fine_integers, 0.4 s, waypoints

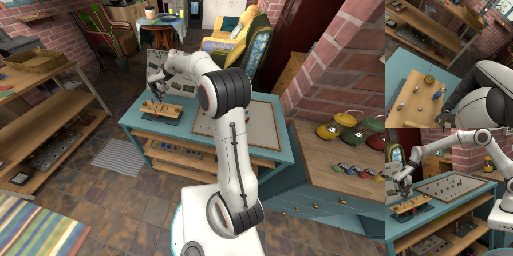R 707 293 122, 3 4 -100, 55 84 4, 0, tips 22 55 176, 23 76 179, 9 62 95, -14 59 85, -30 57 77. Base. Head -6 51. Camera 17 150 645, 62 -6 -78, -10 -100 0
70696,29313,12177,8928,29971,664,0,2204,5533,17625,2317,7594,17858,934,6211,9514,-1403,5880,8460,-3037,5708,7668,0,0,0,-998,8956

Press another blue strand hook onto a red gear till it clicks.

70686,29312,11290,8929,29980,654,0,2343,5950,17544,2422,6982,17666,934,6311,9514,-1401,5980,8378,-3037,5808,7573,1,-2,1,-1011,8954
